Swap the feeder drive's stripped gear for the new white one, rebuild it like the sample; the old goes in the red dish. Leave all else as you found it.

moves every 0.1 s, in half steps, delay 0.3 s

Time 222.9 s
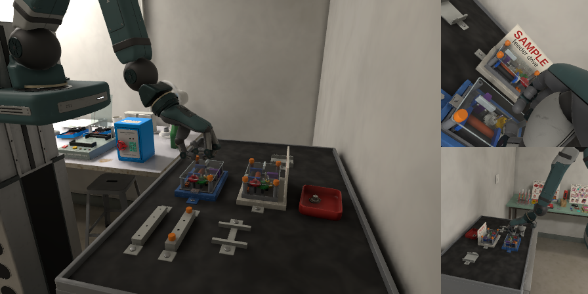C520 R489564396509599490592488462006t517532607i518562608m506543574e426434423

R491518394506528496500
R490532406506526496500
R492544438504518496500
R494548470502510496500
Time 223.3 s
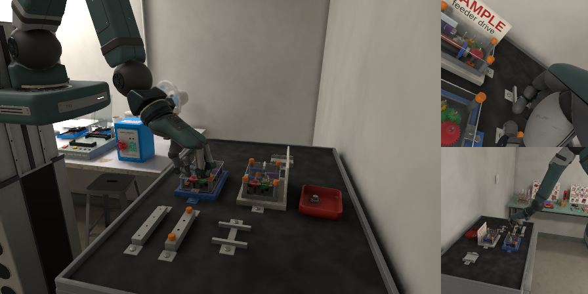C520 R488565375510599494581488443006t517532607i518562608m506543574e425437415

R497538488
R498526496
R498512498
R498504498500500500500
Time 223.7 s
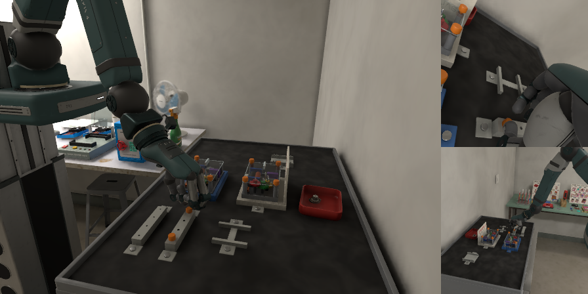C520 R487575365512599496574488433006t517532607i518562608m506543574e428444406

hold
R500500500
Rt500503500i501495500
hold
Rt500503500i500495500
